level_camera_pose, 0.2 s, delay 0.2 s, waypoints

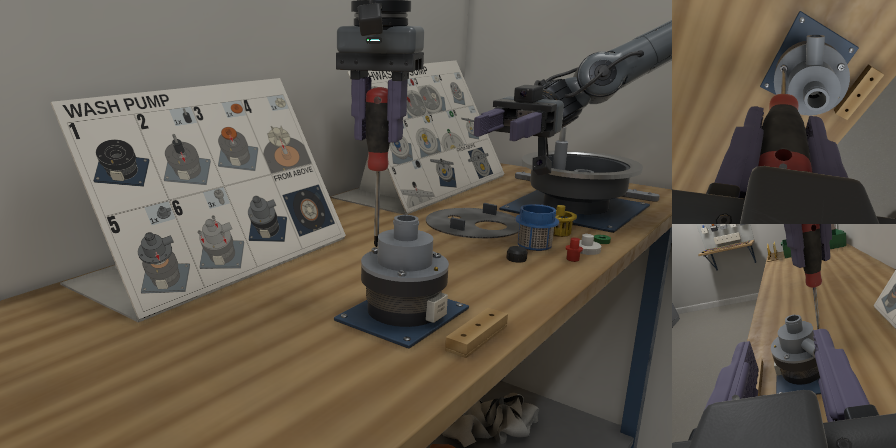R 235 157 941, -64 6 -77, -77 0 64, 46. L 53 137 801, 0 100 0, 93 0 -37, 33. Base. Camera 374, 0 31 95, 100 0 0
R559539485436506423423500564046 L513534450500600500593500463033 B500500500

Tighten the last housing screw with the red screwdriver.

R559539485436506423423499564046 L513537450500600500583500444000
